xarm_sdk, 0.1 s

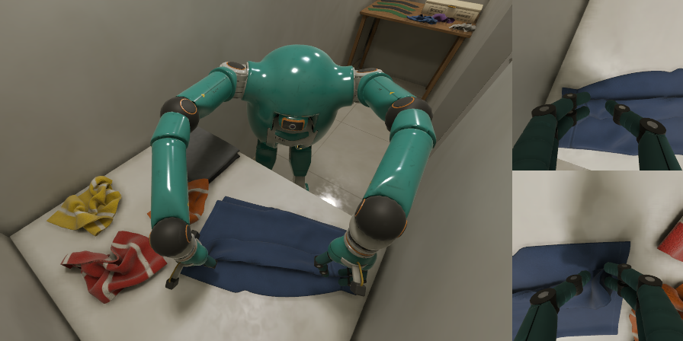R 648 -268 840, -16 4 -99, -24 -97 0, 19, tips 0 -18 146, 12 17 147, -12 17 147. L 686 71 923, 8 -5 -100, -16 -99 4, 21, tips 0 20 146, 12 -18 147, -12 -19 147. Base. Camera 867 -114 1490, -65 -2 -76, -6 100 2
right.set_servo_cartesian([648.3, -268.1, 840.1, 179.9, 9.3, -14.0])
right.set_gripper_position(125)
right.move_thumb(0.0, -18.4, 145.6)
right.move_index(11.5, 17.3, 146.8)
right.move_middle(-11.5, 17.2, 146.7)
left.set_servo_cartesian([685.7, 70.7, 922.8, 177.9, -5.0, -9.3])
left.set_gripper_position(141)
left.move_thumb(0.0, 19.5, 145.8)
left.move_index(11.5, -18.4, 146.7)
left.move_middle(-11.5, -18.8, 146.7)
base.move(0.0, 0.0, 0.0)

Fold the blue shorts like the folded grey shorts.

right.set_servo_cartesian([660.5, -271.9, 840.0, 179.5, 6.4, -14.1])
right.set_gripper_position(126)
right.move_thumb(0.0, -18.8, 146.2)
right.move_index(11.5, 17.7, 147.0)
right.move_middle(-11.5, 17.4, 147.1)
left.set_servo_cartesian([685.6, 70.9, 922.6, 177.8, -5.0, -9.3])
left.set_gripper_position(144)
left.move_thumb(0.0, 19.3, 145.9)
left.move_index(11.5, -18.2, 146.8)
left.move_middle(-11.5, -18.4, 146.6)
base.move(-0.1, 0.1, 0.0)
